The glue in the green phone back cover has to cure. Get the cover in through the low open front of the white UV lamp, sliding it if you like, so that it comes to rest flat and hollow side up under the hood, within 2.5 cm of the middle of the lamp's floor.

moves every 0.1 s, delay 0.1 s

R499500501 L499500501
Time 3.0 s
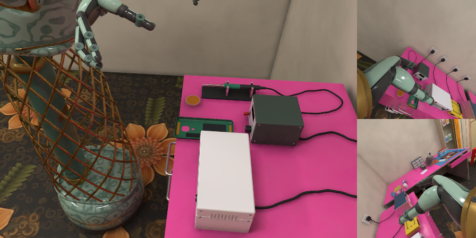C546 R479564345570532436430512430080t513490603i518589604m503590605e427530358 L499588436526527407415460465081t513510603i518411604m503411605e467530505

R499502501 L499502501
R498509501e502509500 L499509501e501510500
R499517502e502518500 L499518501e501519500
R499523502e503522501 L499524501e502524499
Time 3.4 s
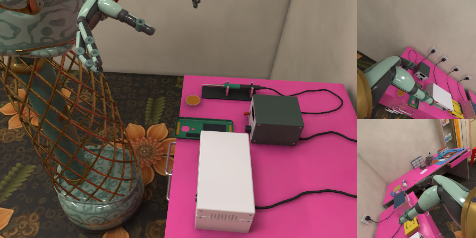C546 R479567345570532436430512430080t513490603i518589604m503590605e428532358 L499591436526527407415460465081t513510603i518411604m503411605e468532505

R499525501e504522500 L499525501e503525499
R499523501e503521500 L499523502e502523500
R499520501e502520500 L499520502e501521500
R498516501e500519501 L498517501e499519500
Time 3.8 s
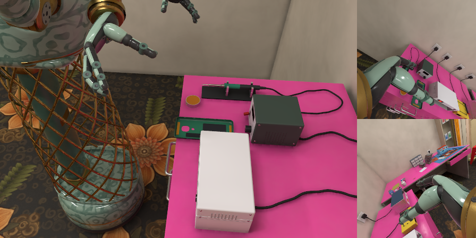C546 R479577345570532436430512430080t513490603i518589604m503590605e428542358 L500602436526527407415460465081t513510603i518411604m503411605e469542504

R498510502e498517501 L498511501e496514501
Re500508501
hold
R499500501
